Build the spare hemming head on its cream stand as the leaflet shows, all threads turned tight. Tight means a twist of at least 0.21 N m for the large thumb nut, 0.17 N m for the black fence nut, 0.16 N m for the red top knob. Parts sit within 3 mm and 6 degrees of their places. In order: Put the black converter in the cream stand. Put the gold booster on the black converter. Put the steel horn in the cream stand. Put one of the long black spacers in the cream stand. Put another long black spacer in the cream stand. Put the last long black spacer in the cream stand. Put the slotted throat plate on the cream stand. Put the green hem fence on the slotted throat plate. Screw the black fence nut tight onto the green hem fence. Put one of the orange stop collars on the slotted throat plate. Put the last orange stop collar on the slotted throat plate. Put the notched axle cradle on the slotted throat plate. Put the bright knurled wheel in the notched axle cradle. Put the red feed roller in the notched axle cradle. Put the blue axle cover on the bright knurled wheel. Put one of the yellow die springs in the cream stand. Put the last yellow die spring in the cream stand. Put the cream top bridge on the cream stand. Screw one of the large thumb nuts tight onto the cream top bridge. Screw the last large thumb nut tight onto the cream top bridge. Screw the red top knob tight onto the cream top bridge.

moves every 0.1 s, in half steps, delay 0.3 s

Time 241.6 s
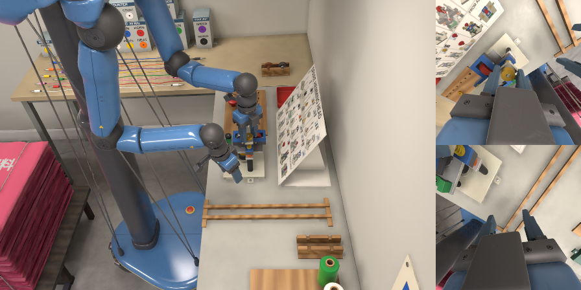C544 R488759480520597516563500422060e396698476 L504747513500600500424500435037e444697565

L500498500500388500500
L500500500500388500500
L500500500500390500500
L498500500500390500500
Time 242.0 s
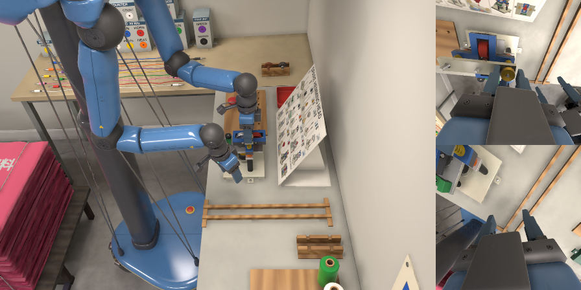C544 R488759480520597516563500422060e396698476 L504747513500600500497500400037e444697565

L498498500500388500500
L500498500500388500500
L500500500500388500500
L500500500500388500500
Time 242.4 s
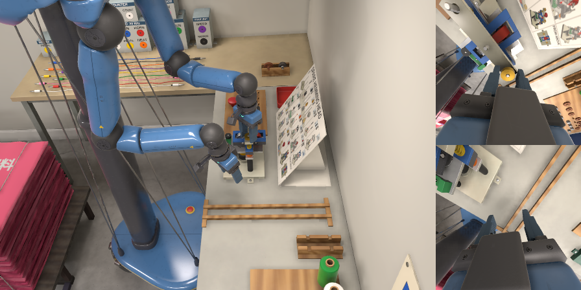C544 R488759480520597516563500422060e396698476 L504747513500600500573500432037e444697565

L500500500500414500500
L500500500500460500500
L500500500500490500500
hold
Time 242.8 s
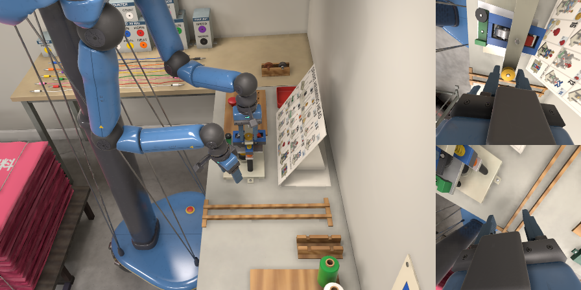C544 R488759480520597516563500422060e396698476 L504747513500600500600500510037e444697565

hold
L500498500500500500478
hold
hold
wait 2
